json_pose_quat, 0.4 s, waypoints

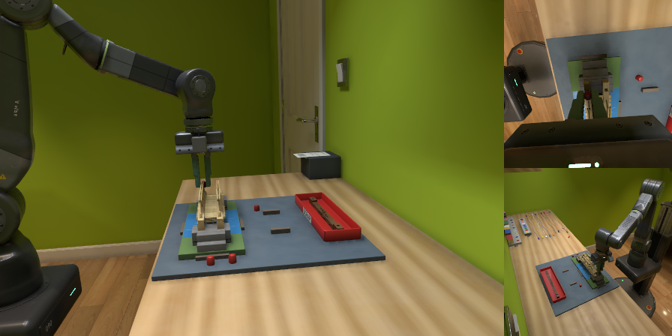R 495 88 942, 0 0 -100, 100 0 0, 13. Base. Camera 529 -765 1148, 10 97 -21, 99 -11 -4
{"arm": {"position": [0.495, 0.088, 0.942], "rotation": [0.002, 0.709, 0.705, 0.000], "gripper": 0.013}, "base": [0.000, 0.000, 0.000]}

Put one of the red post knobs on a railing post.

{"arm": {"position": [0.495, 0.088, 0.930], "rotation": [-0.001, 0.710, 0.704, 0.001], "gripper": 0.000}}
